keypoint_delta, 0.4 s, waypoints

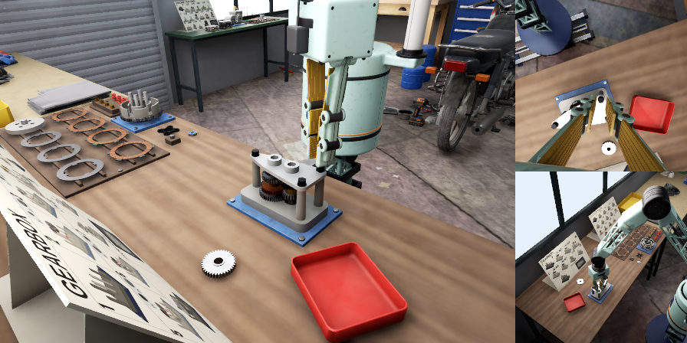R 102 277 547, 0 100 0, 34 0 -94, 23. Base. Camera 1245, -2 50 86, 100 3 0

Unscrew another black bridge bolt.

R496495495528500500471500500 B500500500
